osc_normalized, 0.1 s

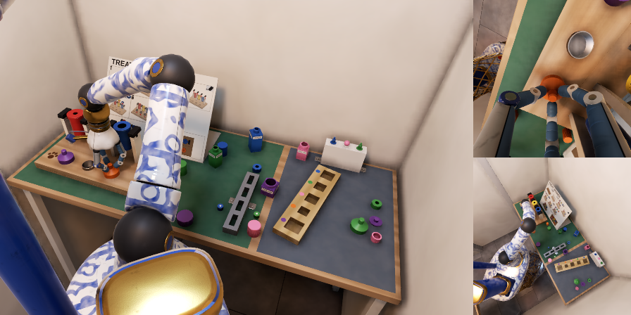R 531 45 69, 0 1 -100, 75 -67 0, 22, tips 0 -19 147, 17 10 147, -16 9 147. Base. Camera -375 11 838, 69 -31 -66, -38 -93 5

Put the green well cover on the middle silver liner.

[0.000, 0.000, 0.000, 0.000, 0.000, 0.000, 0.64, 0.000, 0.000, 0.000, 0.000, 0.000, 0.000, 0.000, 0.000, 0.000, 0.000, 0.000, 0.000]
